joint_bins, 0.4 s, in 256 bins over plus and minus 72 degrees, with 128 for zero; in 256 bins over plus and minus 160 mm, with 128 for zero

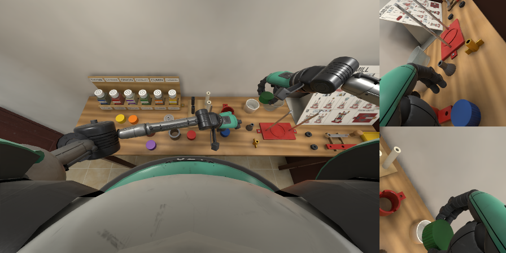R joints -17 82 2 129 50 -52 24, 404 -310 1028, 5 -16 -99, 94 35 -1, 40, tips 15 18 124, 24 72 125, 7 74 125, -10 43 56, -22 42 51. L joints 39 13 -83 89 30 -33 -2, 339 -188 863, 22 -17 -96, -16 96 -21, 70, tips 15 -4 125, 24 -89 125, 6 -88 126, -10 -40 66, -21 -39 60. Torso joints 395. Base. Head 0 63. Camera 69 0 1433, 44 0 -90, 0 -100 0

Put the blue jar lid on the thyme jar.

128 128 128 128 128 128 128 66 128 128 128 128 128 128 128 128 128 128 128 128 128 128 128 126 126 126 120 127 134 126 158 128 123 128 128 130 128 128 131 127 128 128 127 128 128 127 128 128 128 128 128 128
